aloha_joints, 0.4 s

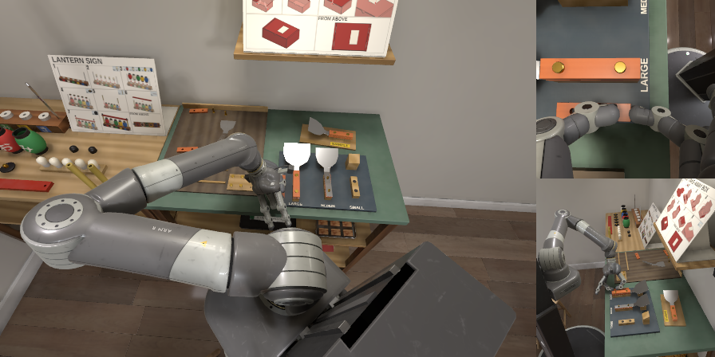R joints -51 77 -80 140 50 64 131, 299 -205 24, -29 -35 -89, -70 71 -5, 10, tips 0 -19 157, 30 108 169, 0 14 160, -30 115 165. Torso joints 733. Base. Head -40 56. Camera -5 111 771, 43 -36 -83, -64 -77 0
[-0.884, 1.342, -1.398, 2.448, 0.867, 1.118, 2.278, 0.07, 0.000, -0.019, 0.157, 0.030, 0.108, 0.169, 0.000, 0.014, 0.160, -0.030, 0.115, 0.165, 0.733, 0.000, 0.000, 0.000, -0.690, 0.974]

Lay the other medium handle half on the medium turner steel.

[-0.877, 1.373, -1.404, 2.403, 0.744, 1.300, 2.505, 0.00, 0.000, -0.018, 0.157, 0.030, 0.108, 0.170, 0.000, 0.011, 0.158, -0.030, 0.115, 0.165, 0.733, 0.000, 0.000, 0.000, -0.690, 0.974]
